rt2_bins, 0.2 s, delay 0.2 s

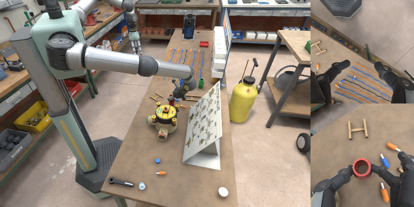R 607 -111 82, -25 55 -79, 91 42 0, 27, tips 0 -23 144, 23 78 145, 0 22 146, -23 87 141. L 455 303 285, 0 1 -100, -1 100 1, 50, tips 0 35 145, 23 -103 129, 0 -33 147, -23 -100 131. Base. Camera 270 -1000 857, 18 74 -65, 96 -27 -5

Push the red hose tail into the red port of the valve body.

0 128 128 138 128 128 128 230 128 128 128 128 128 128 128 128 128 128 124 131 128 128 128 128 128 128 154 128 128 128 128 128 128 128 128 128 128 128 128 128 128 128
